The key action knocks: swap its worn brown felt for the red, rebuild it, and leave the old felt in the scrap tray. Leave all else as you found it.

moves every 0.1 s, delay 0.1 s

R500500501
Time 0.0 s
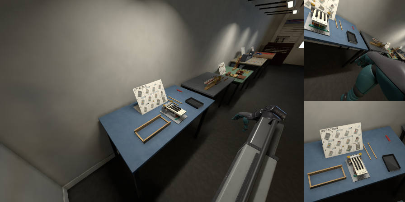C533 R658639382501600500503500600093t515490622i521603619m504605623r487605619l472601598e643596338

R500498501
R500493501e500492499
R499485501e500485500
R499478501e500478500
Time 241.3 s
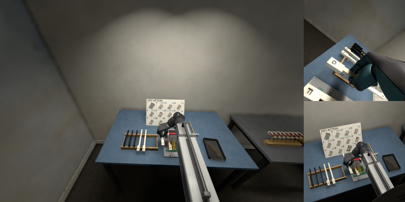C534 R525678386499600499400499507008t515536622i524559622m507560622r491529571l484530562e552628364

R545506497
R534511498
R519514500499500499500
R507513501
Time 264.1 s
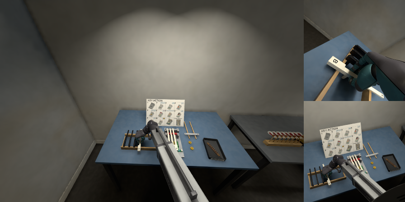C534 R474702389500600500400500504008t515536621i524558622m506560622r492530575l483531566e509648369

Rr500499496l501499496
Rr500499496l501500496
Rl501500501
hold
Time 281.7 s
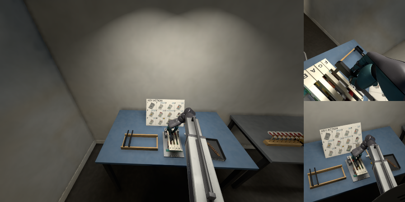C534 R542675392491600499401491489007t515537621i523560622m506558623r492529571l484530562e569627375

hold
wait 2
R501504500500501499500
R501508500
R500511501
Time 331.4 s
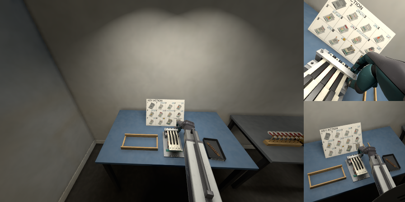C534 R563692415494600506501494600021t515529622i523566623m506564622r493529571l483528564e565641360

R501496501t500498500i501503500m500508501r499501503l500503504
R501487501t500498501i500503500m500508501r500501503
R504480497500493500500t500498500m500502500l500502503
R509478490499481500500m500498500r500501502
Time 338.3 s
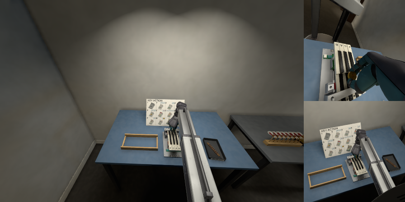C534 R548681406506600505433508426019t515529622i524561623m506563623r492529564l483531556e562629400

R461501525500489501500
R472503518500493501500
R487508509
R497509503501499500500
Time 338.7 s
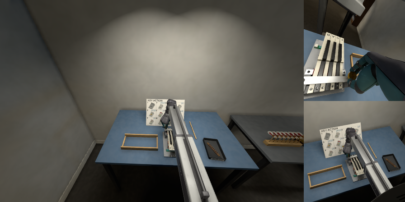C534 R534682416505600506443508418019t515529622i524561623m506563623r492529564l483531556e545630412

hold
hold
hold
hold
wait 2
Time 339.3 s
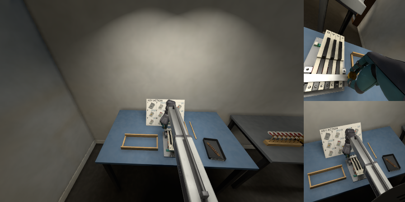C534 R534684416505600507444508418019t515529622i524561623m506563623r492529564l483531556e544632413

R502501500500500501500
R503502499
R503502499500500501500
R501502500
R501502500
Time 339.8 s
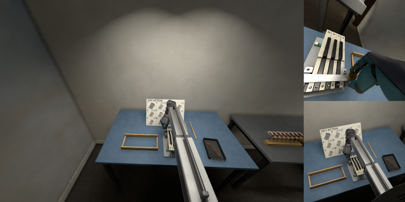C534 R534685416504600507444508418019t515529622i524561623m506563623r492529564l483531556e545632412

hold
R501501500
hold
R500501501
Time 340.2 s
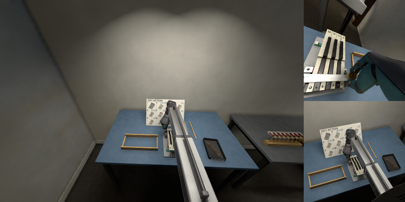C534 R534685416504600507444508418019t515529622i524561623m506563623r492529564l483531556e545633412

R500501500
hold
R501501500
hold
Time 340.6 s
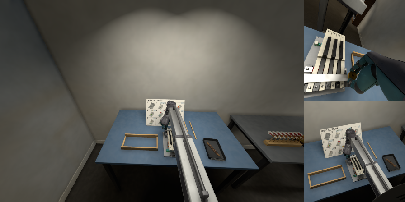C534 R534686415504600507444508418019t515529622i524561623m506563623r492529564l483531556e545633412

hold
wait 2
R501500500
hold
hold
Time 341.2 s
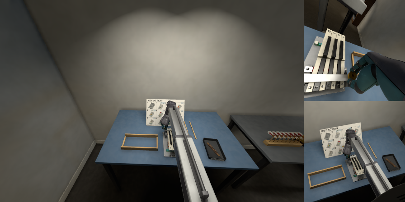C534 R534686415504600507444508418019t515529622i524561623m506563623r492529564l483531556e545633412

R501502500
R501504500
R501504500
R501502500500502500500
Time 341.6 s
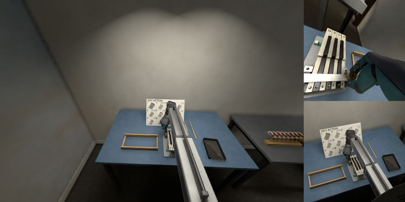C534 R534687415504600507444508418018t515529622i524561623m506563623r492529564l483531556e545634412

R501501500500511500500
R501500500500522500500
R501500500500535500500
R500500500500546500500
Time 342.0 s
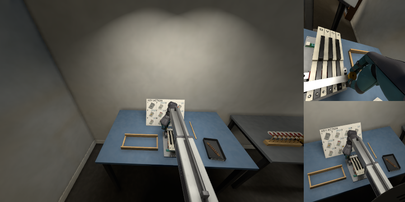C534 R534688415506600506427508432018t514529622i524561622m506563623r492529564l483531556e548635410

R500500501500552500500
R501499501500553500500
R501499501501553500500t506524491
R501500501501553500500
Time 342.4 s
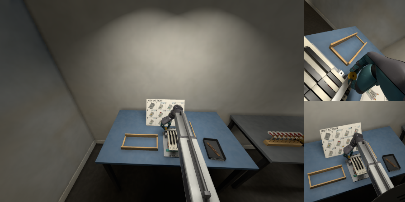C534 R534688416508600500400508498018t513529622i524561622m506564623r492529564l483531556e555635398

R501500501501554500500
R502500501501554500500
R502500501501553500500
R502500501501552499500
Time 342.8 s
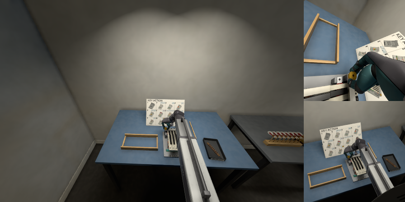C534 R534688416506600494427508568018t514529622i524561623m506564623r492529564l483531556e553634380

R502500501501552499500
R503500501501553499500
R503500500501553499500
R503500500500553499500
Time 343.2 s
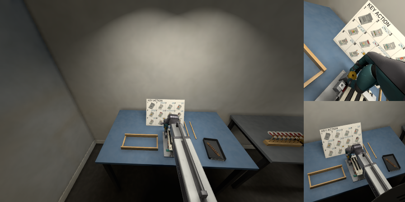C534 R534688416500600492494508600018t516529622i524561623m506563622r492529564l483531556e542634369

R502500500500553499500
R503500500500553498500
R503500500500553498500
R503500500500553499500
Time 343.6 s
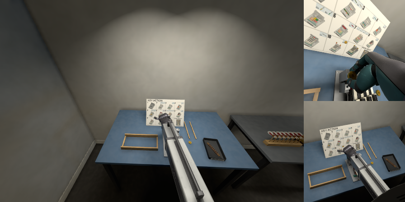C534 R534688416495600494564508576018t516529622i524561623m506563622r492529564l483531556e528634370

R502500500499553499500
R502500500499552499500
R502500499499552499500
R502500499499553500500i498488497m500491497
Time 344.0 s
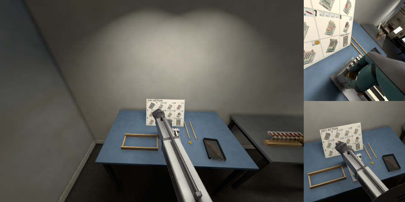C534 R535688416493600500599507510018t516528622i524561623m506563622r492529564l483531556e518634384

R502500499499553500500
R502499499499551500500
R502499499499541500500
R502500500499530501500
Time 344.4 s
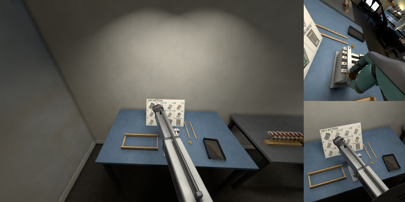C534 R535688416495600505580507441018t516528622i524560622m506563623r492529564l483531556e517635401

R502499500499517501500
hold
hold
hold
